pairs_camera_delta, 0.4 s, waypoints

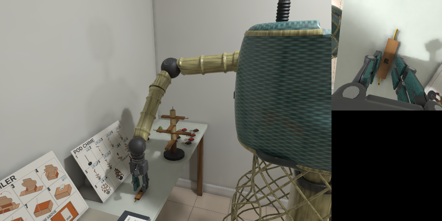R -127 390 1212, 5 94 32, -94 -6 32, 36. Base. Camera 803, -4 -94 -33

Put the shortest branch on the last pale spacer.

position x=+2 y=+21 z=+8 rotation rx=+0.0 ry=+0.2 rz=+0.2
